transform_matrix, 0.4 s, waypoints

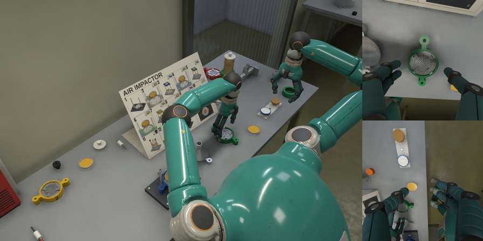R 320 -429 192, 0 1 -100, -99 -17 0, 57, tips 0 -37 145, 12 37 147, -12 36 146. L 416 -212 62, 1 0 -100, 19 -98 0, 88, tips 0 53 145, 12 -52 147, -12 -52 146. Base. Camera -206 503 957, 58 -45 -68, -61 -79 0
right matrix: 0.170 -0.985 -0.002 0.320 -0.985 -0.170 0.012 -0.429 -0.012 0.000 -1.000 0.192; gripper: 0.057; thumb: 0.000 -0.037 0.145; index: 0.012 0.037 0.147; middle: -0.012 0.036 0.146
left matrix: 0.981 0.193 0.006 0.416 0.193 -0.981 0.001 -0.212 0.006 0.000 -1.000 0.062; gripper: 0.088; thumb: 0.000 0.053 0.145; index: 0.012 -0.052 0.147; middle: -0.012 -0.052 0.146
base: 0.000 0.000 0.000

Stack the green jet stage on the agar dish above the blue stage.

right gripper: 0.058; thumb: 0.000 -0.038 0.145; middle: -0.012 0.037 0.146
left matrix: 0.981 0.193 0.005 0.416 0.193 -0.981 0.000 -0.214 0.005 0.001 -1.000 0.030; gripper: 0.081; thumb: 0.000 0.047 0.146; index: 0.012 -0.048 0.147; middle: -0.012 -0.048 0.146
